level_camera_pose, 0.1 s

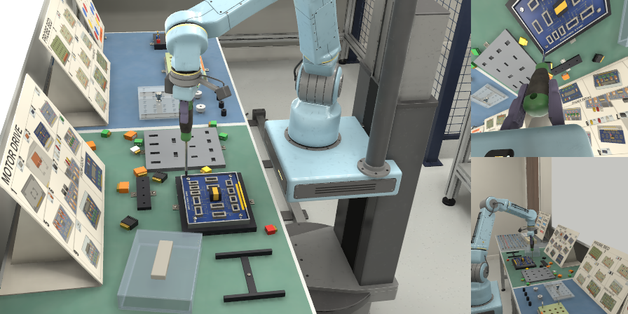R -90 651 1167, -3 100 1, -21 1 -98, 31. Base. Camera 852, 2 54 84, 100 -4 0
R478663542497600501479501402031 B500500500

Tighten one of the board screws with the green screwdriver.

R478663542497600501483501401000
